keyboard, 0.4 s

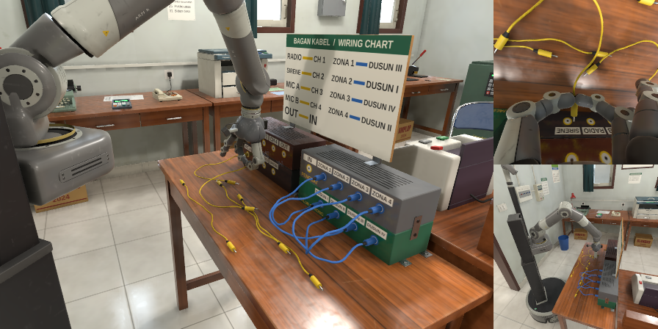R 3 411 1024, -6 99 10, -54 -12 83, 0, tips 0 -14 158, 30 110 168, 0 9 160, -30 110 168. Base. Camera 494, 0 37 93, 100 0 0

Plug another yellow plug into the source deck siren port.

> d30 f41 w15 e5 thumb 0 3 -1 index 0 -1 1 middle 0 -4 -2 ring 0 -1 0
